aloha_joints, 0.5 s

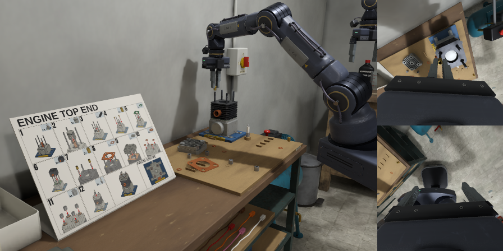R joints -14 5 20 99 -18 88 36, 340 -125 1210, 0 0 -100, 0 -100 0, 110. L joints 20 38 4 53 -22 83 -10, 556 447 1094, 0 0 -100, 11 -99 0, 11. Torso joints 576. Base. Camera -724 959 1298, 92 -28 -27, -29 -96 0
[0.352, 0.661, 0.067, 0.923, -0.381, 1.454, -0.166, 0.10, -0.244, 0.085, 0.344, 1.736, -0.317, 1.530, 0.636, 1.00, 0.576, 0.000, 0.000, 0.000]

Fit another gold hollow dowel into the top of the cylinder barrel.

[0.360, 0.667, 0.065, 0.951, -0.380, 1.420, -0.163, 0.00, -0.244, 0.085, 0.344, 1.736, -0.317, 1.530, 0.636, 1.00, 0.576, 0.000, 0.000, 0.000]
